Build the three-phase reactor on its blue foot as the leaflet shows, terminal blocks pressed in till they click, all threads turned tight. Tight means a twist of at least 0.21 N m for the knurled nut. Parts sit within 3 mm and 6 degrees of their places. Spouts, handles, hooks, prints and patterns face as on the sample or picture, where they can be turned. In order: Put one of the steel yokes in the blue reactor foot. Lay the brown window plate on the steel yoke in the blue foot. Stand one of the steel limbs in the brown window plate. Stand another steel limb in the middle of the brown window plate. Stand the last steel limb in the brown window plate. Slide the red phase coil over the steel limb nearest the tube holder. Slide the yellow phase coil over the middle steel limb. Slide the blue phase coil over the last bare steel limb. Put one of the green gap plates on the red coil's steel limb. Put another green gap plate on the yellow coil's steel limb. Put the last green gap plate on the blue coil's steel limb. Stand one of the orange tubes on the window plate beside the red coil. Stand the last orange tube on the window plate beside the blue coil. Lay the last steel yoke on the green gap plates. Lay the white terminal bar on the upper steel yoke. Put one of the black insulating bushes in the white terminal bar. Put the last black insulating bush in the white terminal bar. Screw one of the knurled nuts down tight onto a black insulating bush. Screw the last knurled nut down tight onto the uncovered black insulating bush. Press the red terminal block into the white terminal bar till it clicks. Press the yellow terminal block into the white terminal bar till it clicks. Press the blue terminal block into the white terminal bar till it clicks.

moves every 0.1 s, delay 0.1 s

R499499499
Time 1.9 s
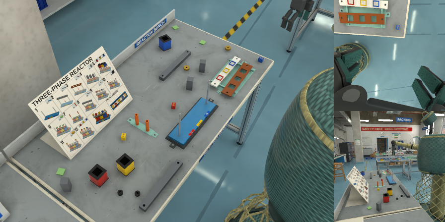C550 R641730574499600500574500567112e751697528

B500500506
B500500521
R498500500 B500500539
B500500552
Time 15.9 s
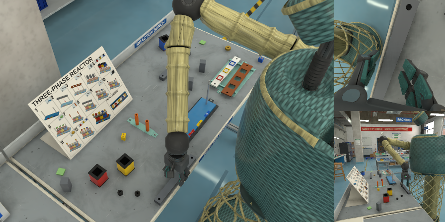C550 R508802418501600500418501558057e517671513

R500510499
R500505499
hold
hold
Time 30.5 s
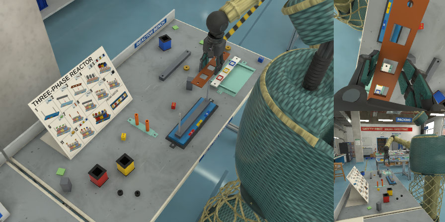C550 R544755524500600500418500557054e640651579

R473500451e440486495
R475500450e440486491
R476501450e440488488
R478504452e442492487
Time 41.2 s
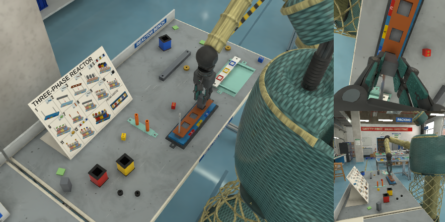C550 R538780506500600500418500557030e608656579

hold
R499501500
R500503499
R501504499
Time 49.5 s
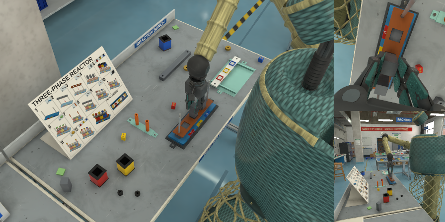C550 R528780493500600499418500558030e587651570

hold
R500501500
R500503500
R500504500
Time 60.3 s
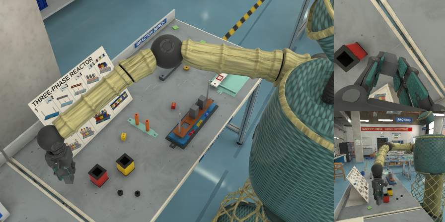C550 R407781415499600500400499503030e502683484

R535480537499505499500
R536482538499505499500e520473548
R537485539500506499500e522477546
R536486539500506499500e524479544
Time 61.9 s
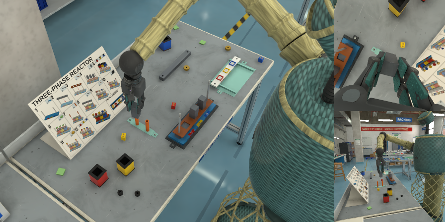C550 R471757477499600499406500535030e556648551

R548484520501506499500e544487522
R550484513501505499500
R551485503500505500500
R551488495500506500500e535489512
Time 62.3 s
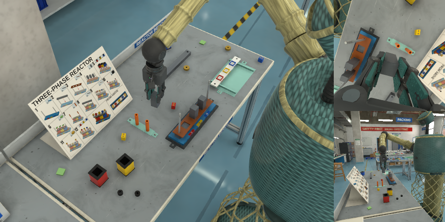C550 R492751485499600500409499542030e575641559

R550499490500506499500e526495510
R546514489500505499500e515500507
R536530491500505499500e502508505
R526541493500506499500e489516503
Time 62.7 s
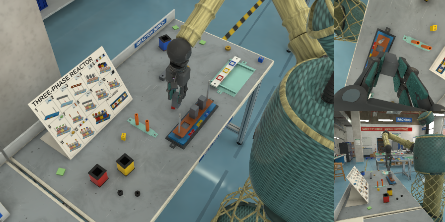C550 R513754481499600500413499550030e582642562

R516547495500506499500e481521502
R509548497500505500500e478523501
R505538499500503500500e482521500
R502525499500502500500
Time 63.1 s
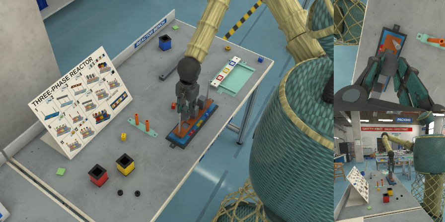C550 R519775479500600500417500556030e573651563

R500512499
hold
hold
hold
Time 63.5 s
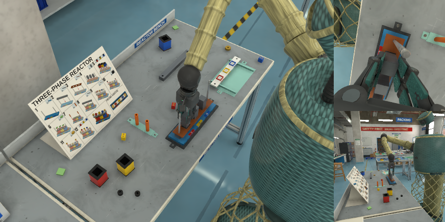C550 R519780479499600500418499558030e571653563

hold
R500501500
R500503500
R500504500
R500503499
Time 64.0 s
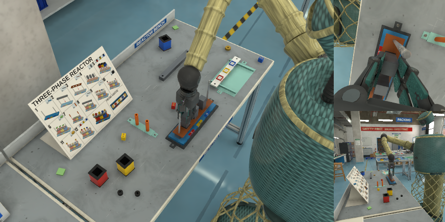C550 R519781479499600500418499557030e570654563

R500503499
R500503499
hold
R500499500
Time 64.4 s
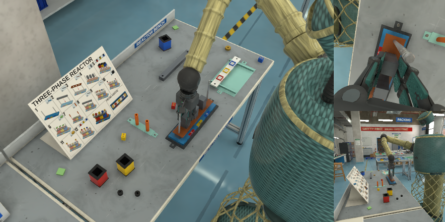C550 R519783479500600500418500557030e569655563

hold
hold
R500500499500500500512
hold
hold
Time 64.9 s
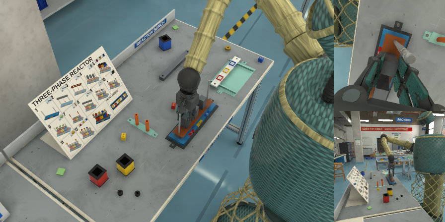C550 R519783479500600500418500557037e569655563

hold
R500498500
R500488500
R498479497500500500538e508489500
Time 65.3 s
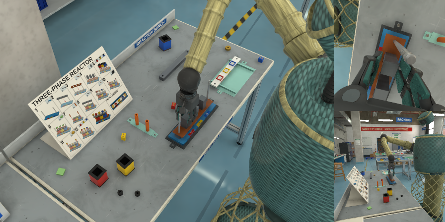C550 R519783479500600500418500557042e570653562

R487480482e489490490
R474488468e466493477
R465496459e453497469
R464500456e451501466
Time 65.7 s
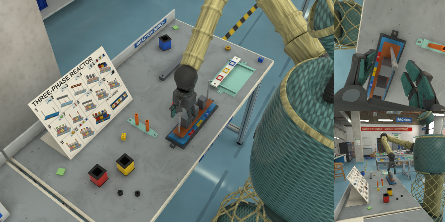C550 R511776470500600500418500557081e559650554

R466502456e454504467
R465502458e457506466
R463503459e460508466
R460503460e463509466
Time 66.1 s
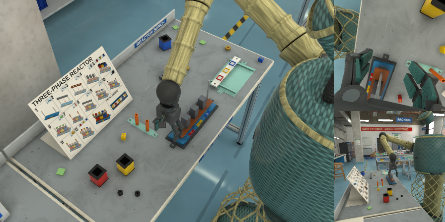C550 R496776452500600500418500557080e539652539

R457503463499501500500e466511466
R455503468e470512468
R453503471e472514470
R452504474500500501500e474516471
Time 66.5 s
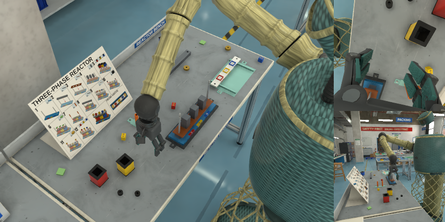C550 R477777436501600500419501558080e525658524

R449503476e476516471
R448503479e478518472
R447503482e479519472
R447505483e480521472
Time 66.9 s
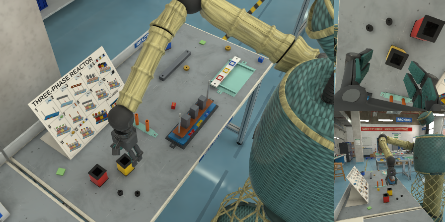C550 R455779426501600500419501558080e515666511

R447506484e480523470
R450508485e482523470
R464512490
R480515495
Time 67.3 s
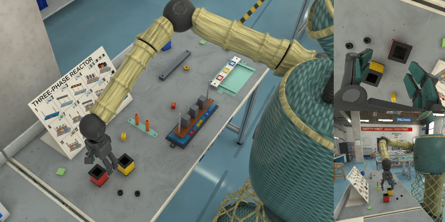C550 R434781418501600499419501558080e507676499

R492510500
hold
R500500501500501501500
hold
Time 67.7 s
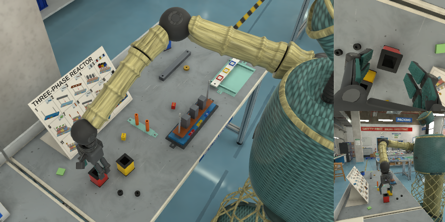C550 R430785418500600499419501558080e506678497

hold
R500507501
R500514501
R500519500e497513498
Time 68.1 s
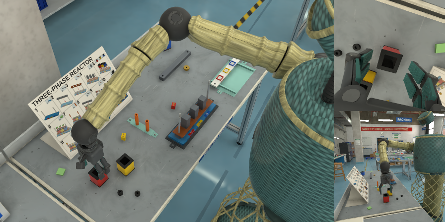C550 R430787418500600499419501559080e506679497

R500520500e498513499
R500517500e498511498
R501512500e499507499
R501505499e499504499
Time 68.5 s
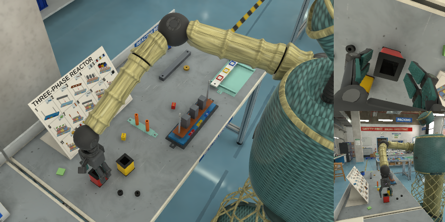C550 R430795418500600499419501559080e505684496

R500501499
hold
R500499500500500500460
R500500500500500500460
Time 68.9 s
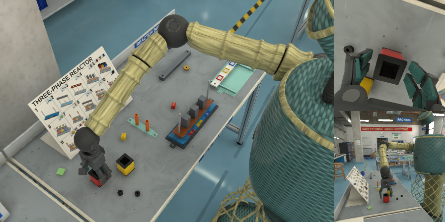C550 R430796418500600499419500559080e505684496

R500500500500500500461
hold
hold
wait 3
R500487500
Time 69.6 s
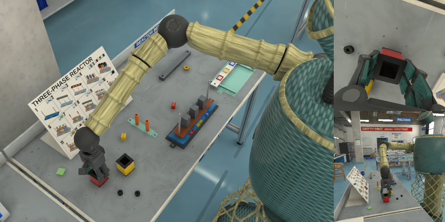C550 R430796418500600499419501559054e505684496

R502474501
R506458504e508474512
R513450509e513467519
R522451517e518463526
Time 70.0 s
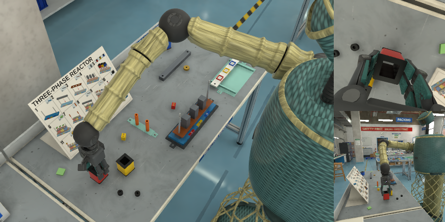C550 R432783419500600500419500559054e508674501

R531459522e522466532
R538468526e525470535
R541474528e528473537
R543477529e530476537
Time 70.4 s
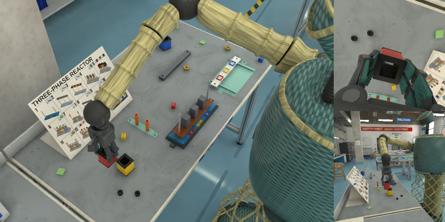C550 R446768429499600499419500559054e519660516

R543477530e532476536
R543477530e534477535
R543476529500499499500e535479534
R543477529e537480533
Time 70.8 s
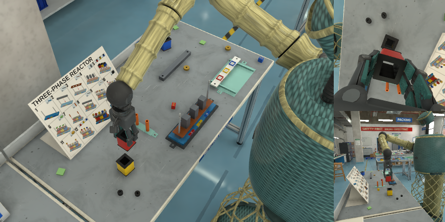C550 R464758441499600499419500559054e534650531

R542477530e540481532
R542477530e542484531
R543477530e544485531
R543477529e546486530
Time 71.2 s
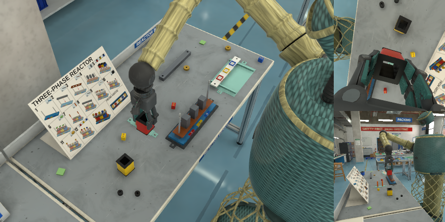C550 R482749454500600499418500558054e552643545

R543477529e548489529
R543477529e551491528
R543479529e552494527
R543487529e551499525
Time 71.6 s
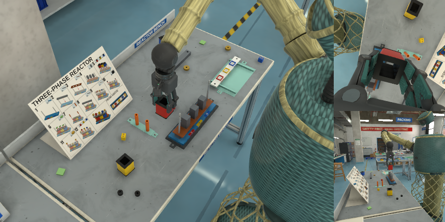C550 R501740467499600500418500558054e574639557

R541499528e547506524
R532521522e529515520
R522540515e509521514
R512551508e492524508
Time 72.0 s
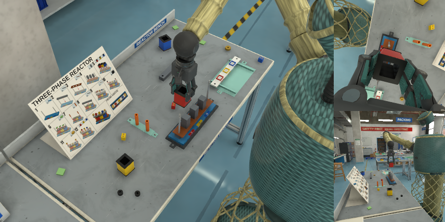C550 R516744478499600500418500558054e587644566

R506551503500499500500e485524504
R504540500e485521502
R502527500
R501513500
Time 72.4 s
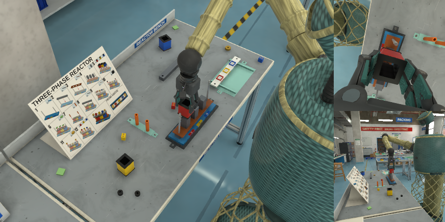C550 R519764479500600500418500557054e581653567

hold
hold
hold
hold
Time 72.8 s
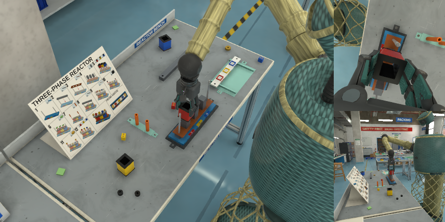C550 R519767480500600500418500557054e580654567

hold
R500499499
R500501499
R499503500
R499504500
R500504499
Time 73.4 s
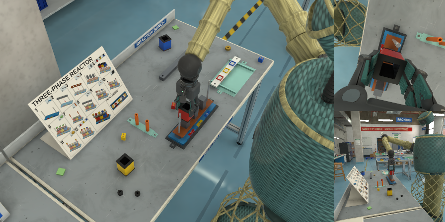C550 R518768480500600500418500557054e579655567

R501504499
hold
R500500499
hold
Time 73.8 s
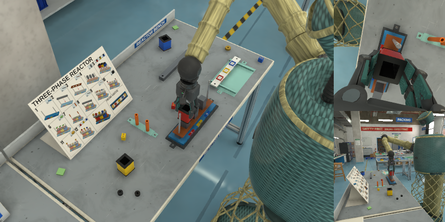C550 R519770479500600500418500557054e579655567

hold
hold
R500508500
R500518500e491511499
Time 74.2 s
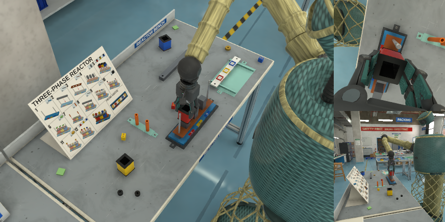C550 R519771479500600500418500557054e578656567

R500525500e489517500
R500524500e489516499
R501518500e492512499
R501510499e495507499
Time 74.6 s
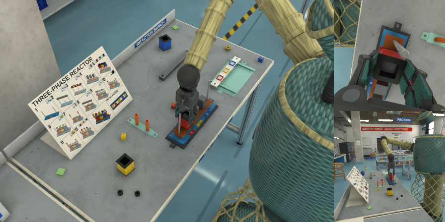C550 R518782480500600500418500557054e573662567

R500503499
hold
R500499500
hold
R501500500500500500512
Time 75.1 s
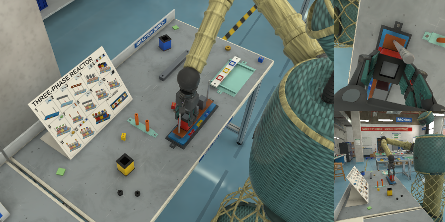C550 R518783479500600500418500557054e573663567

hold
hold
hold
R499498499
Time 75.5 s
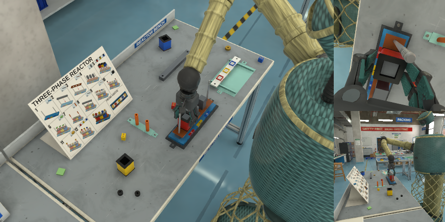C550 R519783479500600499418500557066e573663567

R499488499
R498479497
R490480485501501500500e489488491
R479487471501502500514e468493481
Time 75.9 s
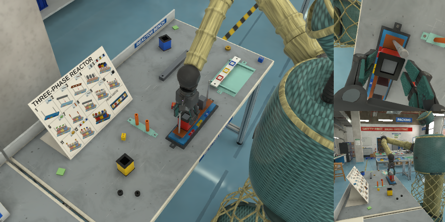C550 R518778478499600500418500558066e572659566

R471495461e455496473
R469500457500502500500e451499469
R468503457499502500500e452503467
R466503459499502500500e455505467
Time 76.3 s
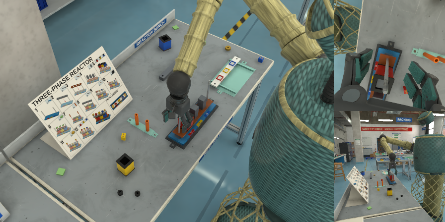C550 R506776462500600500420500560080e551658552

R462504462500502500500e459506468
R458504465500502501500e462509467
R457505469500502501500e467510470
R455504473499502501500e470511471
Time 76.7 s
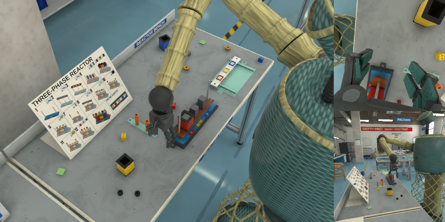C550 R489777445500600500422500562080e534662538

R452504477499502500500e473512473
R450505480500502501500e474514472
R451507482500502501500e476515473
R454509483e478516474
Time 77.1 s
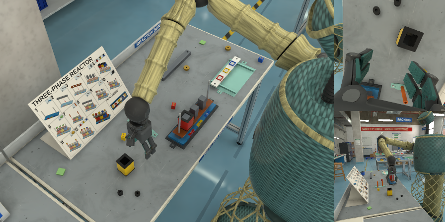C550 R468779435501600500424500565080e523668525

R467513488500501501500e484515481
R483515494e490513489
R494510499
R498503501
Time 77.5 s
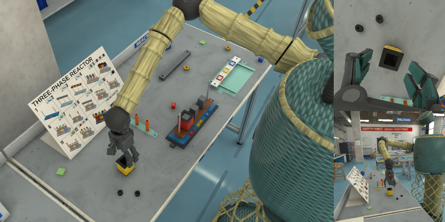C550 R456785430501600500425501566080e517673519

hold
hold
R500507501
R500514501
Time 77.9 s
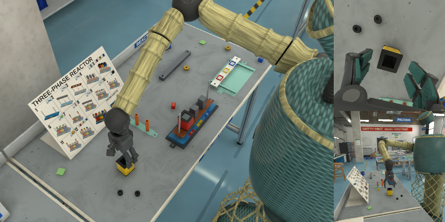C550 R456785431500600500425500566080e517673519

R500519500
R500520500e497513499
R501517500e498514501
R500511500e498508499
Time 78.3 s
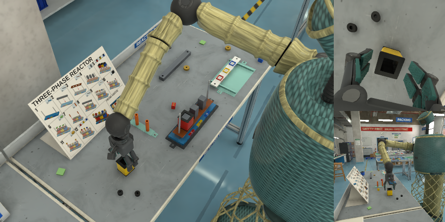C550 R456793431500600500425500566080e516679518

R500506500
hold
hold
R500499500500501500460
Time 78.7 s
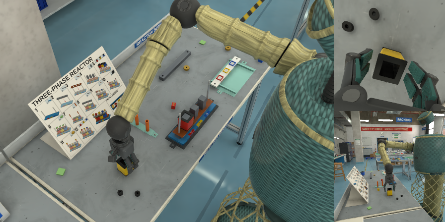C550 R456796431500600500425500566080e515679518

R500499500500501500460
R500500500500500500460
R500500499500500500472
R500500500
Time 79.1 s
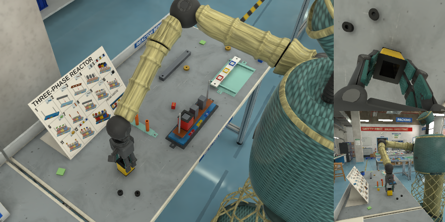C550 R456796431500600500425500566054e515679518

hold
hold
hold
R501488501500499500500
R502476504e508485509
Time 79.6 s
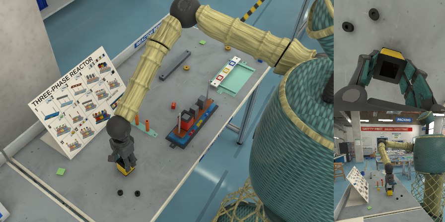C550 R456794431500600500425500566054e516678518

R509465514e516478519
R519462527500499500500e524474528
R524468537500498500500e531475536
R527477541e534483539
